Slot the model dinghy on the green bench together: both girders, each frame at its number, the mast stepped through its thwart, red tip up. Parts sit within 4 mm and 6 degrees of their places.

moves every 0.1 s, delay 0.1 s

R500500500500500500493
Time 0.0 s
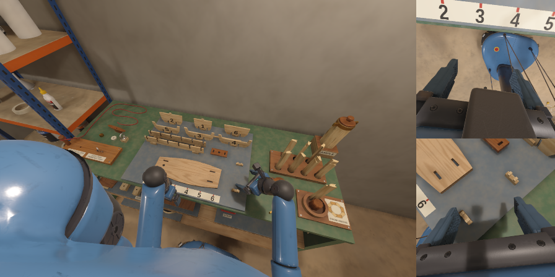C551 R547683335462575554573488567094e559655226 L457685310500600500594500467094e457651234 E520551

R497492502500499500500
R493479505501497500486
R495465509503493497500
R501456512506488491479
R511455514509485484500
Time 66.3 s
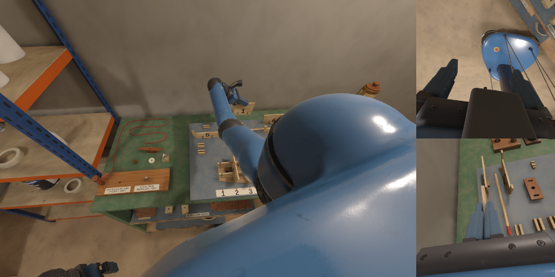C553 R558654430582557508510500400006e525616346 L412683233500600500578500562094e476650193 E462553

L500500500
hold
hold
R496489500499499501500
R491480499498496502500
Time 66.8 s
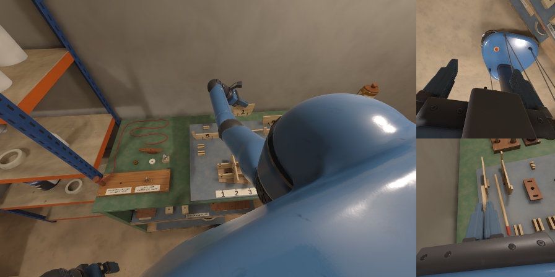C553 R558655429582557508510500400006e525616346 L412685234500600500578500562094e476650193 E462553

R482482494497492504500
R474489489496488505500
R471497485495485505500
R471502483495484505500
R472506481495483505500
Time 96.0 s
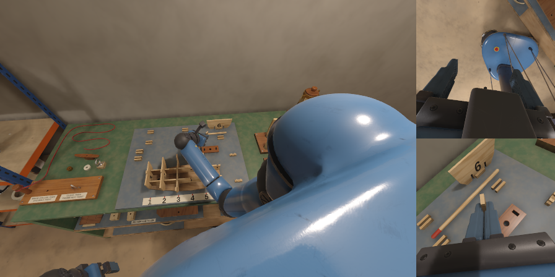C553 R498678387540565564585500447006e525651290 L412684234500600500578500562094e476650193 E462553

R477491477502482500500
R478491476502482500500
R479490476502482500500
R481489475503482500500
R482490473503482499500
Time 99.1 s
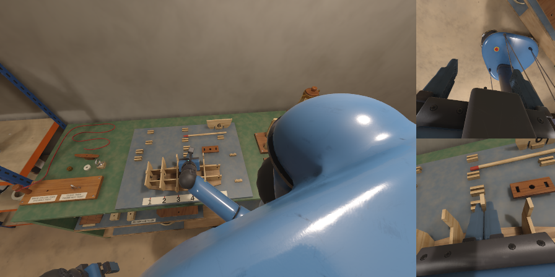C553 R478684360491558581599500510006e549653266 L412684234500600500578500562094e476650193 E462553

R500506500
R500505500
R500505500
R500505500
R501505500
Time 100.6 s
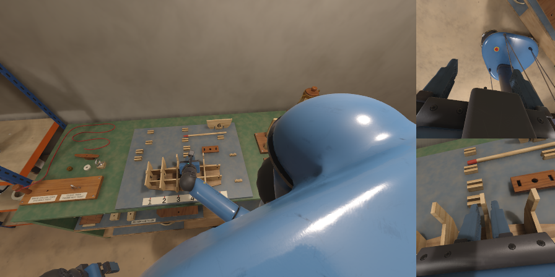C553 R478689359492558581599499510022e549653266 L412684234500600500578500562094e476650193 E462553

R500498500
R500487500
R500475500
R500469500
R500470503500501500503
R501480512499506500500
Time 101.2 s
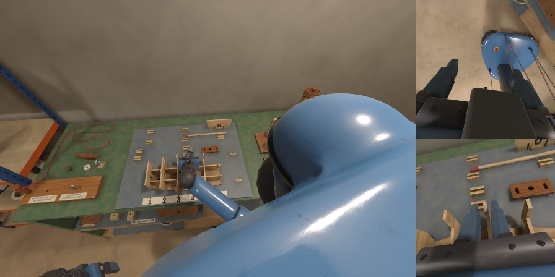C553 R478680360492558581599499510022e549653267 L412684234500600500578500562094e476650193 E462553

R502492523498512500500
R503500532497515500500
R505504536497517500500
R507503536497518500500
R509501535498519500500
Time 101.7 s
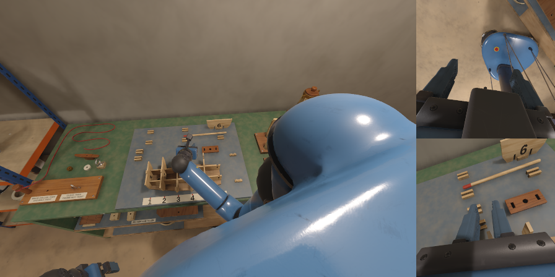C553 R480676375512561578599500485025e532653280 L412684234500600500578500562094e476650193 E462553

R511499535498519500500
R513497534498518500500
R515495533499518500500
R516493532499518500500
R517490531499518500500
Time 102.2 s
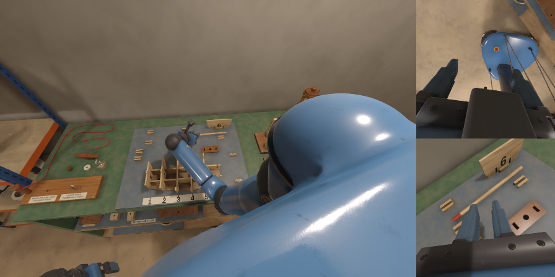C553 R486675392536564569589499455025e520650294 L412684234500600500578500562094e476650193 E462553

R518487530500518500500
R520484528500518499500
R522483526500518499500
R523480525501518499500
R524478523501518499500
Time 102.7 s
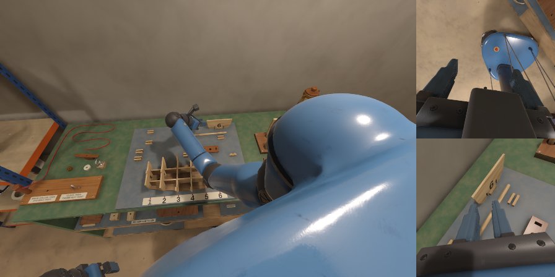C553 R498667410559563550566498425025e509637317 L412684234500600500578500562094e476650193 E462553

R526476521501518499500
R527474520501518498500
R528472518501518498500
R529469515502518498500
R530467513502518498500
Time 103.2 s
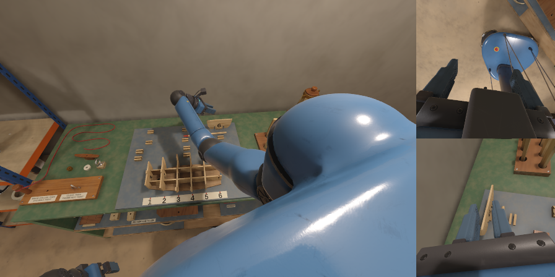C553 R511655420573561530539498408025e506625332 L412684234500600500578500562094e476650193 E462553

R529467511502517497500
R525471507502514497500
R519477504501511498500
R510487502500506499500
R503495500500502500500
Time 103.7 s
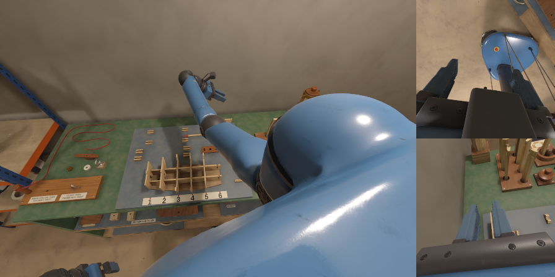C553 R526638426582557508510500401025e508608347 L411684234500600500578500562094e476650193 E462553

hold
hold
hold
hold
R500501500 L500501500
R500506500e500506500 L500506500e500506500
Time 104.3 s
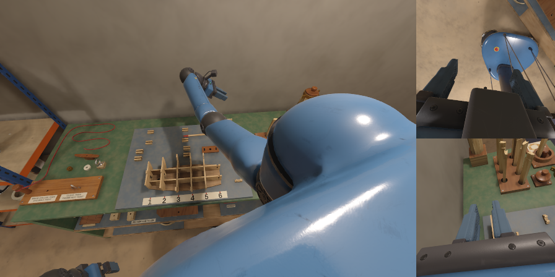C553 R526638425582557508510500400025e508608347 L411684234500600500578500562094e476650193 E462553

R500512500e500513500 L500512500e500513500
R500519500e500519500 L500518500e500519500
R500523500e500521500 L500523500e501520499
R500525500e500521500 L500525500e502520499
R500522500e500520500 L500522500e501520499
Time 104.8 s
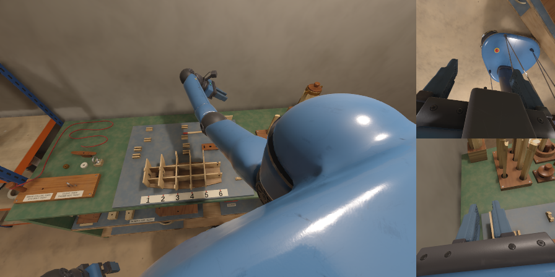C553 R526639425582557508510500400025e508607347 L412686234500600500578500562094e476649193 E462553

R500519500e500520500 L500520500e500520500
R500519500e500520500 L500519499e500520500
R500519500e500520500 L500519499e500520500
R500520500e500520500 L500520500e500520500
R500520500e500520500 L500520500e500520500
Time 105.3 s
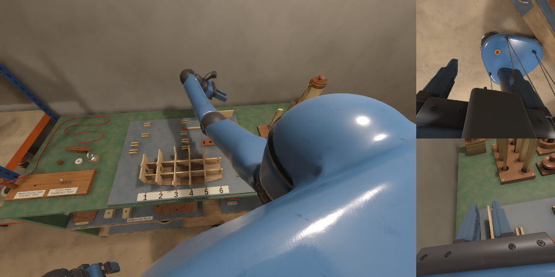C553 R526640426582557508510500400025e508607347 L411686234500600500578500562094e476649193 E462553

R500519500e500520500 L500519500e500520500
R500519500e500520500 L500519500e500520500
R500519500e500520500 L500519500e500520500
R500516500e500520500 L500517500e499520500
R500511500e500518500 L500511500e498519501
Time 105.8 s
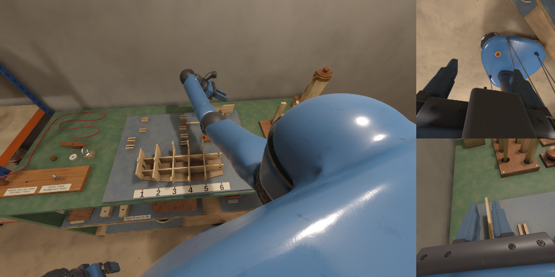C553 R526640426582557508510500400025e508607347 L411686234500600500578500562094e476649192 E462553

hold
hold
hold
hold
hold
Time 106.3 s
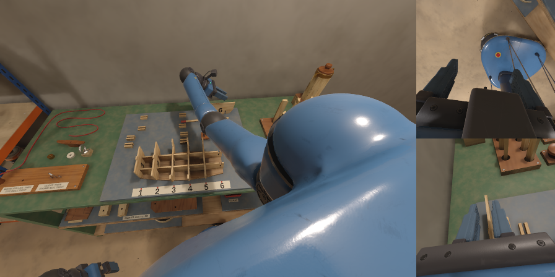C553 R526638426582557508510500400025e508608347 L411684234500600500578500562094e476650193 E462553

R507507500
R515513501
R518517502
R517519502500500501500
R510519500
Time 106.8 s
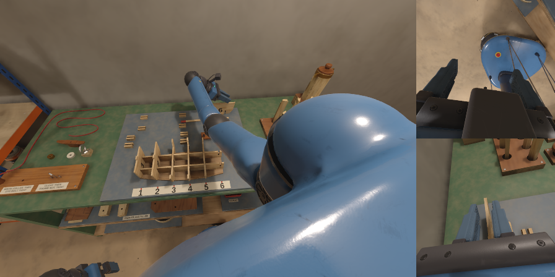C553 R532645426582557508510500400025e512611347 L411684234500600500578500562094e476650193 E462553

R503517499
R500510500
hold
hold
R501500500501500500475
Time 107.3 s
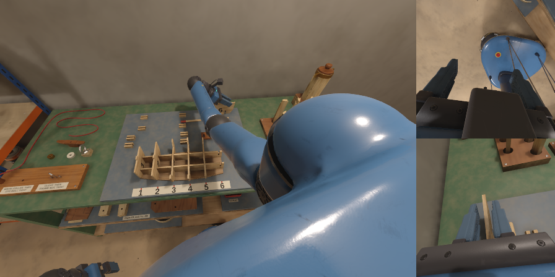C553 R533650426582557508510500400025e512611347 L411684234500600500578500562094e476650193 E462553

hold
R500499500500500500500
hold
hold
R500500499
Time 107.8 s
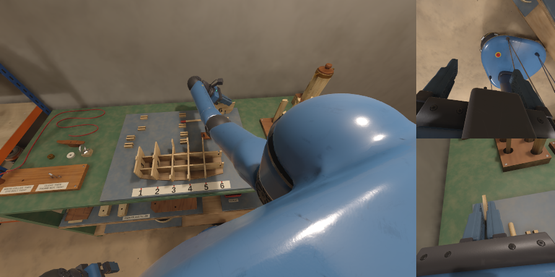C553 R533649426582557508510500400006e512611346 L411684234500600500578500562094e476650193 E462553

hold
hold
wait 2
R500493500
R500487500
R500485500
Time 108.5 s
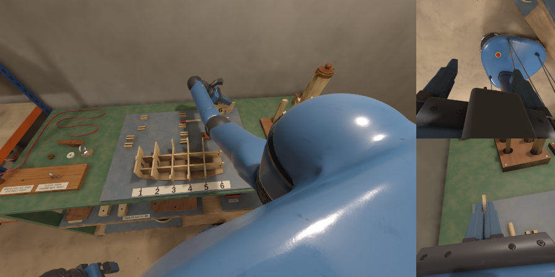C553 R533648426582557508510500400006e512612346 L411684234500600500578500562094e476650193 E462553

R500487500
R500492500
hold
hold
hold
R500498499 L500498500
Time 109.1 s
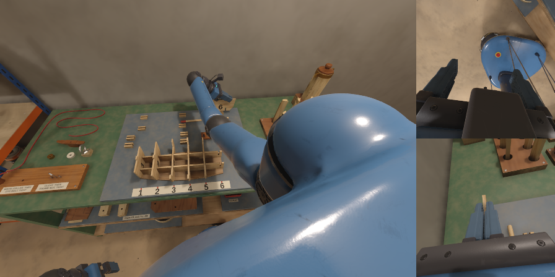C553 R533643426582557508510500400006e512612346 L411684234500600500578500562094e476650193 E462553

R500493499e500494499 L500493500e500493500
R500486500e500486500 L500487500e501485499
R500480500e500480500 L500481499e501480500
R501475499e500480500 L501476499e499480500
R501474500e500480500 L500474500e498480501
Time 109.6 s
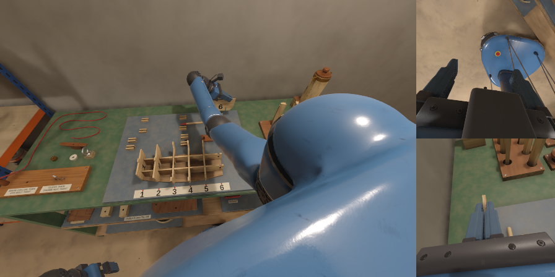C553 R533643426582557508510500400006e512613346 L412684233500600500578500562094e476651193 E462553

R500477500e500480500 L500477500e499480501
R500479500e500480500 L500479500e500480500
R500480500e500480500 L500480500e500480500
R500480500e500480500 L500480500e500480500
R500480499e500480500 L501481499e501480500
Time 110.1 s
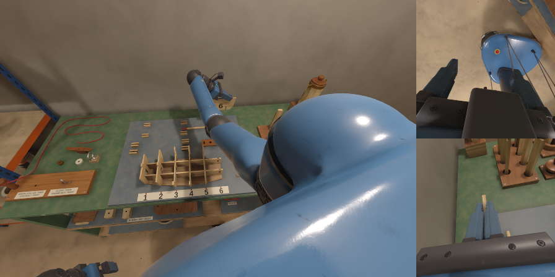C553 R533641426582557508510500400006e513613346 L411682234500600500578500562094e475651193 E462553

R500481499e500481500 L500482499e501480499
R500481500e500480500 L500481500e500480500
R500481500e500480500 L500480500e500480500
R500480500e500480500 L500480500e500480500
R500483500e500480500 L500484500e501479499
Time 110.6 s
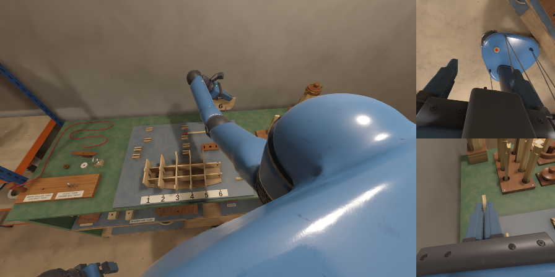C553 R533642426582557508510500400006e512613346 L411683234500600500578500562094e475651193 E462553

R500489500e500483500 L500490500e502482498
hold
hold
hold
hold
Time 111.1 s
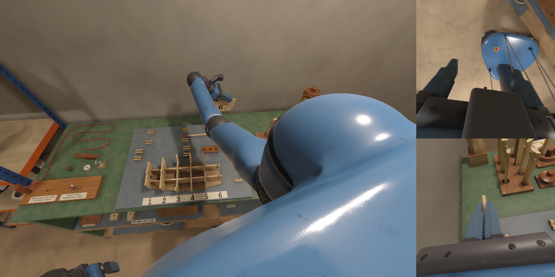C553 R533644426582557508510500400006e512612346 L411685234500600500578500562094e476650193 E462553

hold
hold
B496495500
B491490500
B490489500
hold
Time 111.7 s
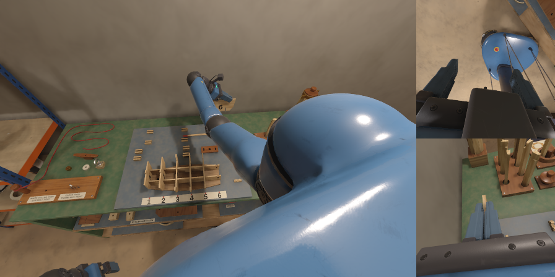C553 R534643426582557508510500400006e514612346 L412685234500600500578500562094e478650193 E462553

hold
hold
L494502500
hold
hold
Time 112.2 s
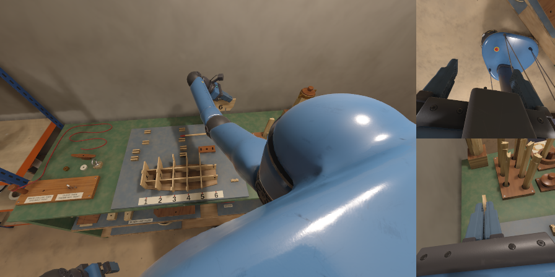C553 R534643426582557508510500400006e513612346 L412685234500600500578500562094e476650193 E462553

hold
hold
hold
hold
R492512497499495501500
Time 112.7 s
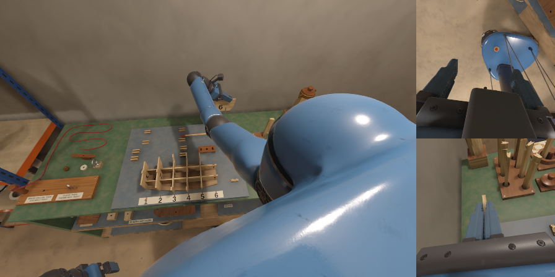C553 R533643426581557508510500400006e512612346 L411684234500600500578500562094e475650193 E462553

R488524494497490503500
R486530489496486504500
R485530486496484505500
R484529483495483505500
R483526481495482505500
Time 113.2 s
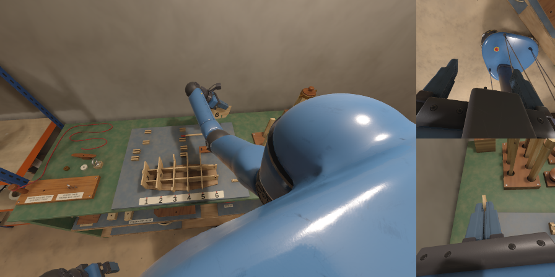C553 R527657421574563522532495405006e514628333 L411684234500600500578500562094e476650193 E462553

R483522480496482504500
R484519478496483504500
R485516476496483503500
R487514474496482503500
R488511473497482503500
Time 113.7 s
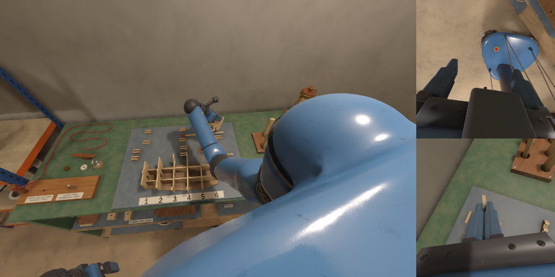C553 R519668410560570538559492420006e518640317 L412684234500600500578500562094e476650193 E462553

R489508471498482502500
R490505470499481501500
R490503469499481501500
R492501469500482501500
R493498468500482500500
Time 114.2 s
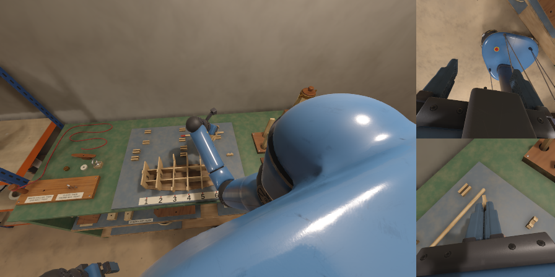C553 R513672394541574554584492446006e526650296 L411684234500600500578500562094e476650193 E462553

R494496467501482500500
R495494467502482500500
R497491466504482500500
R498490465505482500500
R498489464506483500500
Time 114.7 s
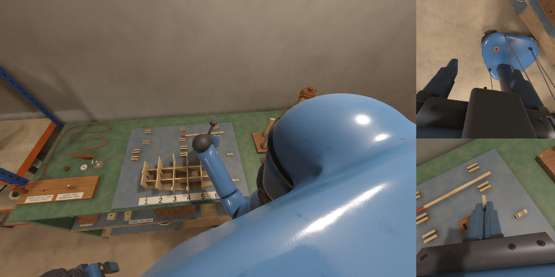C553 R510669376520571567597493478006e539654273 L411684234500600500578500562094e476650193 E462553

R499488464507484501500
R501491466509485503500
R501496469510487504500
R501504478507492504500
R501511489504496503500
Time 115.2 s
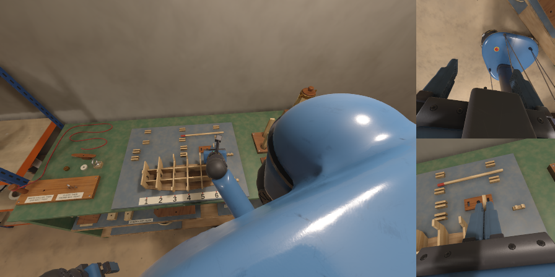C553 R510664357496561580600497507006e557648248 L411684234500600500578500562094e476650193 E462553

R500510497
R499504500
R499501500500500500500
R500500500
hold
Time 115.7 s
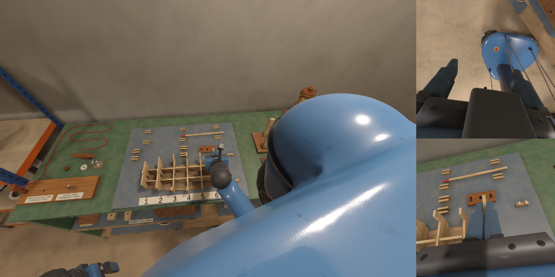C553 R510667354492557582599500510006e562645242 L412684233500600500578500562094e476650193 E462553

hold
hold
hold
R501500501
hold
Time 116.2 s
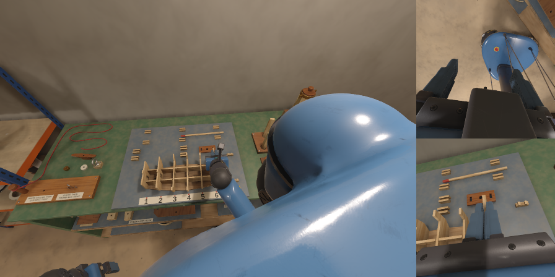C553 R510667354492557582599500510006e561645243 L411684234500600500578500562094e476650193 E462553

hold
hold
hold
R499501499
R499502500
R499504500
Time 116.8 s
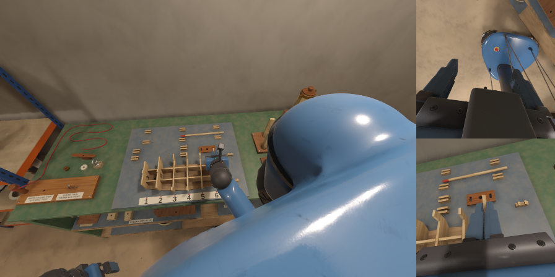C553 R510668354492557582599500510006e561645242 L411684234500600500578500562094e476650193 E462553

R500505500
R500505500
R500505500
R500505500
R500506499
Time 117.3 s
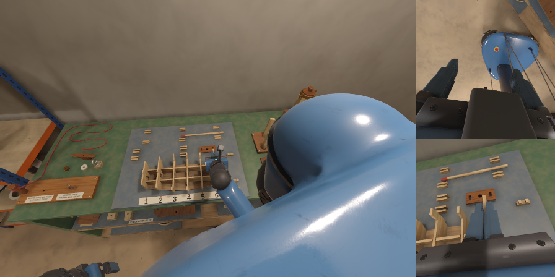C553 R510670354492557582599500510006e562645242 L411684234500600500578500562094e476650193 E462553

R500506499
R500505500
R500505500
R500505500
R500505500
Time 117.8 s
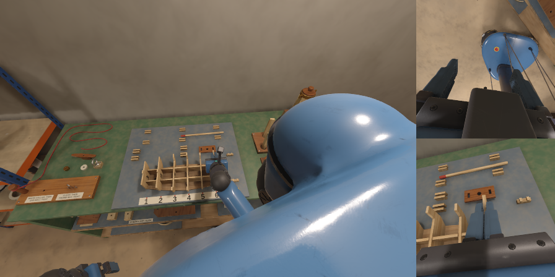C553 R510674354492557582599500510006e562645242 L411684234500600500578500562094e476650193 E462553

R500505500
R500506500
R500506500
R500505500
R500505500
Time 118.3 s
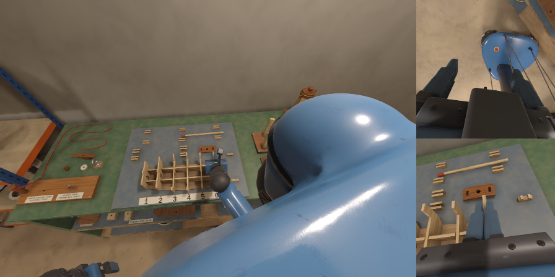C553 R510677354492557582599500510006e562645242 L411684234500600500578500562094e476650193 E462553

R500506500
R500506500
R500505500
R500505500
R500505499
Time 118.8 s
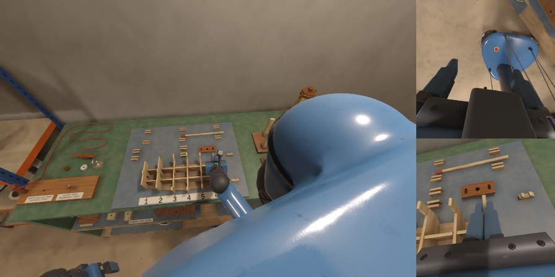C553 R510680354492557582599500510006e562645242 L411684234500600500578500562094e476650193 E462553

hold
hold
R500501500
hold
R500501500500500500516
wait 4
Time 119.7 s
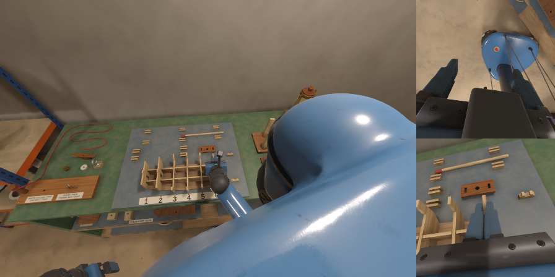C553 R510681354492557582599500510006e562645242 L411684234500600500578500562094e476650193 E462553

hold
R500498500
R500489500
R501480501
R504478505500503500500
